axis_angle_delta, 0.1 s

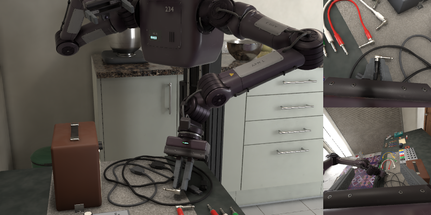R 367 3 451, 31 91 -27, 89 -38 -25, 110. L 468 356 33, 54 20 -82, 34 -94 -1, 12. Camera 1161 915 505, -71 -64 -28, -67 74 0

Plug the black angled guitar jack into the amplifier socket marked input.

right position: -0.1 0.0 0.0; rotation: 0.57 -0.82 0.01 0.1
left position: 0.4 -0.7 3.7; rotation: -0.35 0.40 0.85 3.2; gripper: 0.0
